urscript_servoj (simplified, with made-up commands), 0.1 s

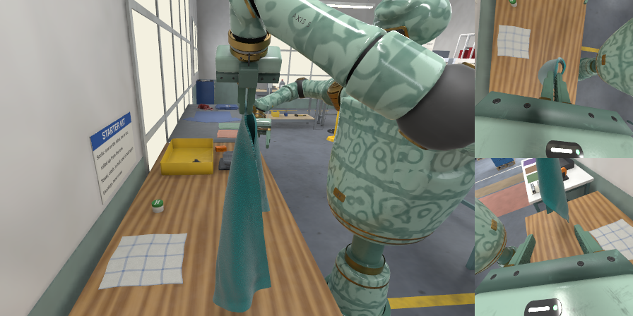R joints 55 89 -70 123 154 -47 -64, 354 -239 1233, 23 85 -47, 97 -26 0, 77. L joints 102 32 -69 80 158 -119 -2, 465 105 1426, -9 -48 -87, -98 18 0, 4. Torso joints 529. Base. Camera 573 624 1518, -16 -92 -36, -99 17 2
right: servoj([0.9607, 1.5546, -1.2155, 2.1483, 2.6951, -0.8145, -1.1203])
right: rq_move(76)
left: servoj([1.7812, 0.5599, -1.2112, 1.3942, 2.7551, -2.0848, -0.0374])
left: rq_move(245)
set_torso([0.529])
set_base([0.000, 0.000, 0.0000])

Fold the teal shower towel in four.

right: servoj([0.9308, 1.5501, -1.1918, 2.1427, 2.6935, -0.8130, -1.1259])
left: servoj([1.7757, 0.5613, -1.2142, 1.3958, 2.7474, -2.0770, -0.0438])
left: rq_move(251)
set_torso([0.534])
